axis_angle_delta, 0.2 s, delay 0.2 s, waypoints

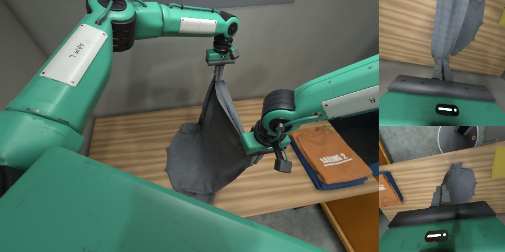R 386 -83 1253, -7 -4 -100, -50 87 0, 3. L 731 115 1249, -9 -4 -100, -50 87 1, 4. Base. Head 20 54. Camera 126 26 1723, 54 20 -82, 34 -94 0

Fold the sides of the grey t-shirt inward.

right position: 2.6 -4.7 -5.3; rotation: -0.47 -0.86 -0.20 0.2; gripper: 0.6
left position: 2.6 -4.8 -5.3; rotation: -0.46 0.81 0.37 2.9; gripper: 0.0
base: 0.0 0.0 0.0
